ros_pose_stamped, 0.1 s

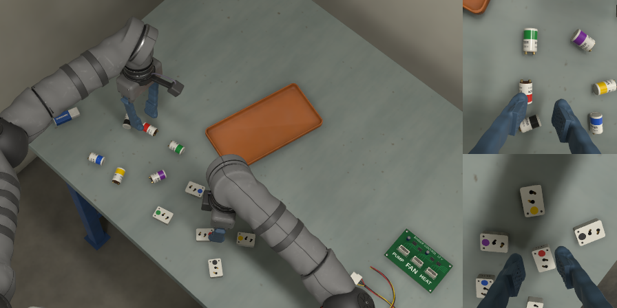R 460 -5 892, -3 7 -100, -96 -27 1, 37. L 630 248 910, -16 -7 -98, -95 29 14, 30. Camera -64 -191 2473, 40 13 -91, 37 -93 3
right_pose: {position: {x: 0.4601, y: -0.0054, z: 0.8924}, orientation: {x: -0.796, y: 0.604, z: 0.035, w: 0.018}}
right_gripper: {position: 0.0370}
left_pose: {position: {x: 0.6302, y: 0.2477, z: 0.9097}, orientation: {x: 0.594, y: -0.800, z: -0.020, w: 0.088}}
left_gripper: {position: 0.0305}

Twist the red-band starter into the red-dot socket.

right_pose: {position: {x: 0.4567, y: 0.0000, z: 0.8724}, orientation: {x: -0.834, y: 0.550, z: 0.034, w: 0.025}}
left_pose: {position: {x: 0.6453, y: 0.2492, z: 0.8796}, orientation: {x: 0.645, y: -0.758, z: -0.024, w: 0.089}}
